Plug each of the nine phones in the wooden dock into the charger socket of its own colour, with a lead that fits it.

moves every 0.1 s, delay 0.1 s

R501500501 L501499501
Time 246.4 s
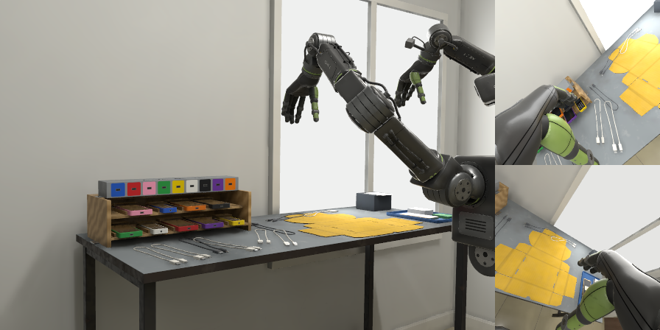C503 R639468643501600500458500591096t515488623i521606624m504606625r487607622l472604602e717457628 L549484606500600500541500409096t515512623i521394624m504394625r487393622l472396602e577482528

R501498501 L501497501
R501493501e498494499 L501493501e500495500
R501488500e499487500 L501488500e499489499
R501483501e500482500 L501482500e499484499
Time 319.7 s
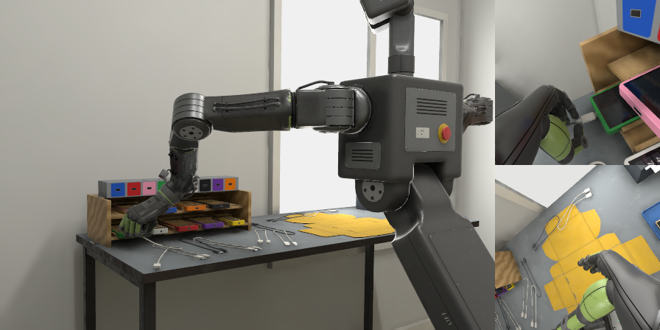C503 R620510698428542444495577564096t515488623i521606624m504606625r487607622l472604602e694475641 L426571585477595523582506556001t518465605i519442607m506457573r490460566l479461559e473488525

Li499498501
hold
hold
L501499499505500501500
L501499499509500502500
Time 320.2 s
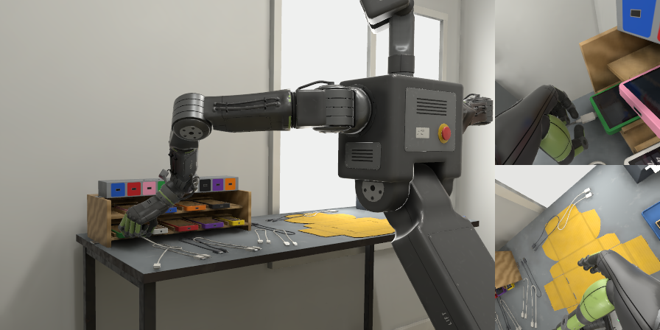C503 R620510698428542444495577564096t515488623i521606624m504606625r487607622l472604602e694475641 L426571585477594524583506556004t518467606i518440608m506457574r490460566l479461560e473488525

L501499499510500502500
L501499499510500502500
L501500499506500501500
L501500499
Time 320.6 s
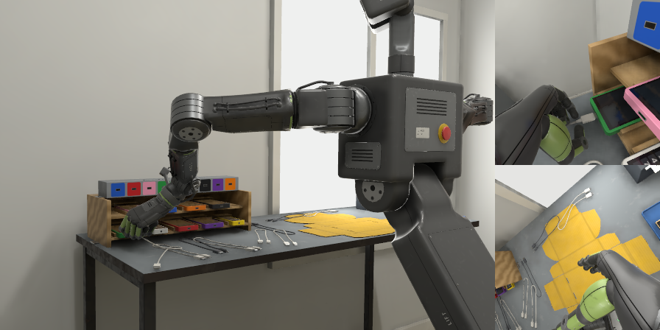C503 R620510698428542444494577564096t515488623i521606624m504606625r487607622l472604602e694475641 L426571585474589537582501557004t518467606i518440608m506457574r490460566l479461560e473489520

hold
Lt499495500i500505500
hold
Lt500496500i501505500
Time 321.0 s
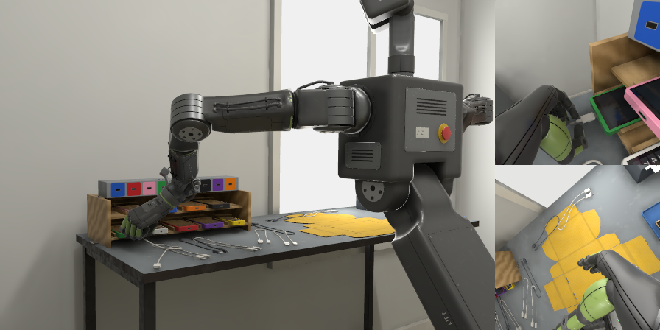C503 R620510698428542444495577564096t515488623i521606624m504606625r487607622l472604602e694475641 L426571585474589537582500557000t517463606i518443608m506457574r490460566l479461560e473489519

Li500505500
Lt500499500i500505500
Lt500499500i501505499
Lt500496500i501505499
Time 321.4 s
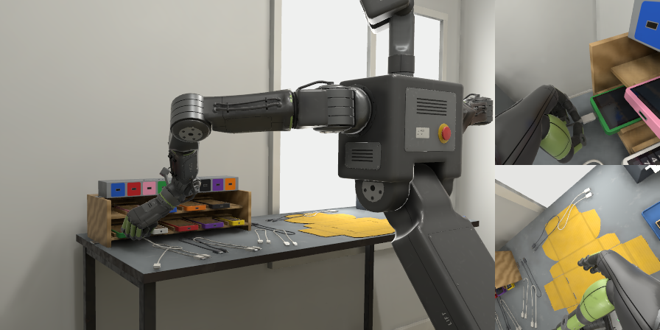C503 R620510698428542444495577564096t515488623i521606624m504606625r487607622l472604602e694475641 L426571585474589537582500557000t517462607i519447609m506457574r490460566l479461560e473489519

Li501505499
Lt500495500i501505498
Lt500498498i500503497
Lt501493496i501507495m500500498r500500498l500500498
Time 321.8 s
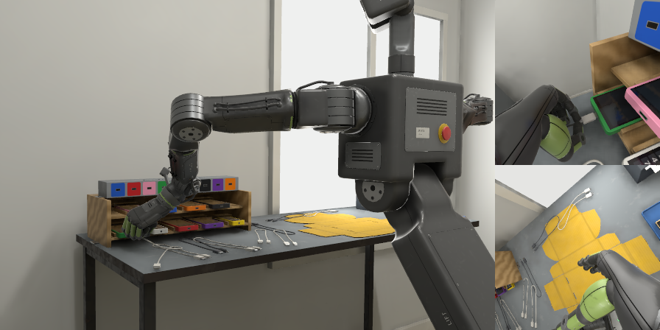C503 R620510698428542444495577564096t515488623i521606624m504606625r487607622l472604602e694475641 L426571585474589537582500557000t517460607i519448609m506457574r490460566l479461560e473489519

Lt501490494i502511493m500500497r500500497l501500497
L500499500m500500497
L499500501m500500497r500500497l501499497
L498502503t502491495i502510494m500500497r500500497
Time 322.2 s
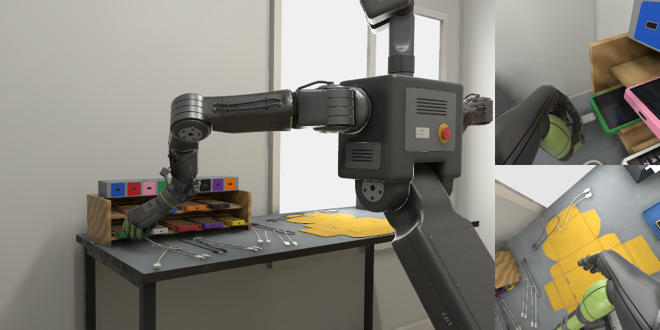C503 R620510698428542444495577564096t515488623i521606624m504606625r487607622l472604602e694475641 L426571585474589537582500557000t517459606i519450608m506457571r490460564l479461557e473489519

L498502506501500500500t502492495i502509494m500500497l500500498
L497500508t502491495m500500497r500500497l500500498
L495498510t502490494i502510493m500500497l500500498
L494498512m500500497r500500497l500499498
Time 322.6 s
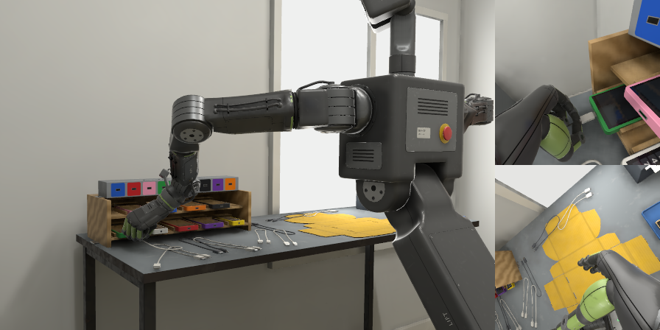C503 R620510698428542444494576564096t515488623i521606624m504606625r487607622l472604602e694475642 L426572586474589537582500558000t517459605i519450608m506456567r491460560l479460554e473490521

L494498513m500500497r499499497l500499498
L495498513l500499498
Lm500499498
Lr500499499l500499499
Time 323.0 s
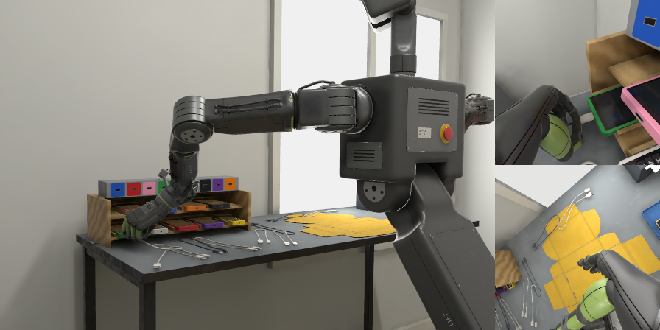C503 R620510697428542444494576564096t515488623i521606624m504606625r487607622l472604602e694475642 L425572587474589537581500558000t517458605i520449607m506456564r490459557l478459552e473490523

hold
Lm500499499r500498499
L496497512
L498497508
L499497504
L500498501e500494498
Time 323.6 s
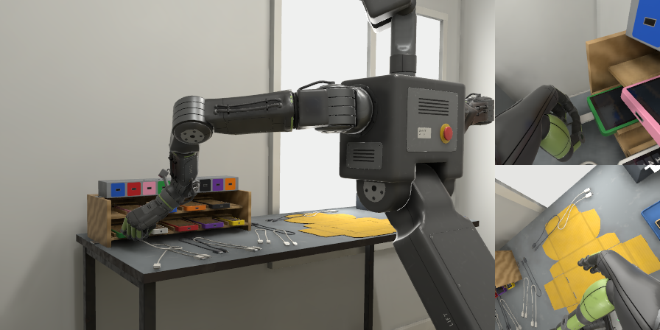C503 R620510697428542444494576564096t515488623i521606624m504606625r487607622l472604602e694475642 L425572587473589537582500558000t517458605i519449607m506455562r490457556l478458551e473490522

L501498499
Lt501495497i501505496m500500502r500501502l500501501
L501498500t500504500i499495499m500501506r500501504l501501502
Lt500510503i498488501m500502507r500503507l501502507
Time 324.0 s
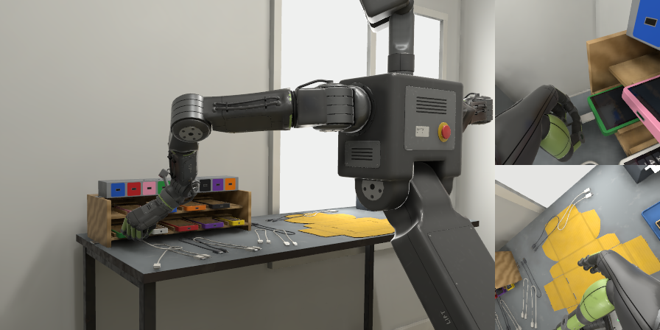C503 R620510698428542444495577564096t515488623i521606624m504606625r487607622l472604602e694475641 L425572586474589537582500557000t517458605i520449607m506455564r490458557l478459552e473489521

Lt500511502i498488501m500501505r500502508l500502505
Lt501509501i499491500r500501505l500501503
Lt501503500i500497500m500500502r500500502l500500502
Lm500500502r500500501
